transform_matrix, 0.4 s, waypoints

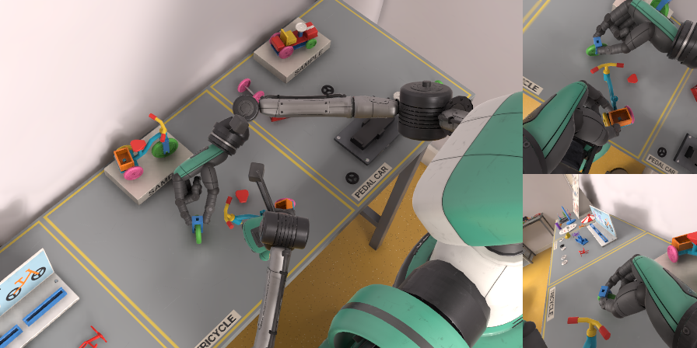R 490 134 64, -61 54 -57, 68 73 -2, 8, tips 15 29 125, 16 60 126, 7 45 65, -10 43 58, -21 41 52. L 369 36 88, 2 -77 -64, -51 -56 65, 12, tips 15 -28 124, 15 -65 125, 6 -44 66, -10 -41 58, -21 -41 52. Base. Camera 35 566 1277, 30 -41 -86, -74 -67 6
right matrix: -0.409 0.678 -0.611 0.490 0.404 0.735 0.545 0.134 0.818 -0.024 -0.574 0.064; gripper: 0.008; thumb: 0.015 0.029 0.125; index: 0.016 0.060 0.126; middle: 0.007 0.045 0.065; ring: -0.010 0.043 0.058; little: -0.021 0.041 0.052
left matrix: 0.858 -0.513 0.024 0.369 -0.313 -0.559 -0.768 0.036 0.407 0.652 -0.640 0.088; gripper: 0.012; thumb: 0.015 -0.028 0.124; index: 0.015 -0.065 0.125; middle: 0.006 -0.044 0.066; ring: -0.010 -0.041 0.058; little: -0.021 -0.041 0.052
base: 0.000 0.000 0.000

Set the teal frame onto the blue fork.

right gripper: 0.000; thumb: 0.016 0.037 0.123; index: 0.017 0.052 0.124; little: -0.021 0.040 0.052
left matrix: 0.592 -0.743 -0.314 0.356 -0.700 -0.280 -0.657 0.075 0.400 0.608 -0.685 0.095; gripper: 0.000; thumb: 0.016 -0.043 0.120; index: 0.017 -0.051 0.121; middle: 0.006 -0.045 0.063; ring: -0.011 -0.042 0.056; little: -0.022 -0.042 0.051
